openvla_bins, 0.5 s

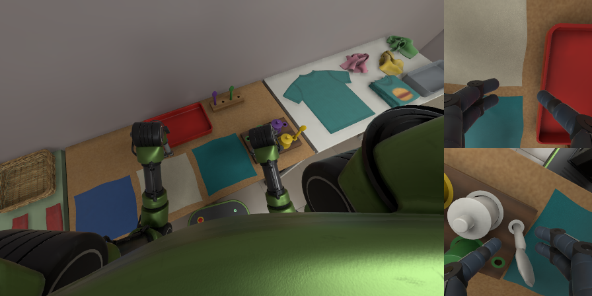R 173 4 769, 0 41 91, -58 74 -34, 44, tips 0 -31 145, 12 30 147, -12 30 147. L -238 -7 711, 0 42 91, -34 -86 39, 50, tips 0 34 146, 12 -33 146, -12 -33 146. Base. Camera 795, 0 -42 -91

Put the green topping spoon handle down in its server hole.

120 111 102 128 128 128 91 128 128 128 128 128 128 128 128 128 128 128 128 128 128 128 101 128 128 128 128 128 128 128 128 128 128 128 128
